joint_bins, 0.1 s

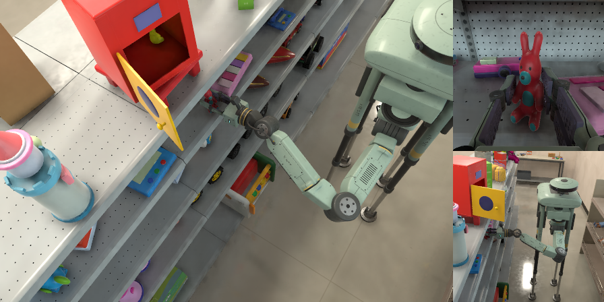R joints -3 84 71 111 127 29 -36, 516 -593 52, 0 -100 -5, -100 0 0, 37. Torso joints 615. Camera 1086 -26 1102, -36 -33 -88, -56 82 -8

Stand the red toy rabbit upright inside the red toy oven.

127 129 127 128 127 128 128 1 128
